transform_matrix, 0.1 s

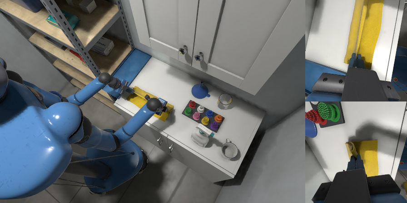R 470 -340 80, 34 1 -94, -94 0 -34, 6. L 469 -88 81, 30 -46 -83, -94 0 -34, 4. Base. Camera 96 -650 1246, 29 31 -91, 53 -84 -11
right matrix: 0.006 -0.940 0.340 0.470 -1.000 -0.005 0.006 -0.340 -0.004 -0.340 -0.940 0.080; gripper: 0.006
left matrix: -0.157 -0.940 0.303 0.469 -0.887 0.000 -0.462 -0.088 0.434 -0.341 -0.834 0.081; gripper: 0.004
base: 0.000 0.000 0.000

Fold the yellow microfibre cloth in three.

right matrix: 0.007 -0.913 0.407 0.443 -1.000 -0.005 0.006 -0.340 -0.003 -0.407 -0.913 0.053; gripper: 0.004
left matrix: -0.188 -0.913 0.362 0.444 -0.887 0.000 -0.461 -0.088 0.421 -0.407 -0.810 0.055; gripper: 0.000
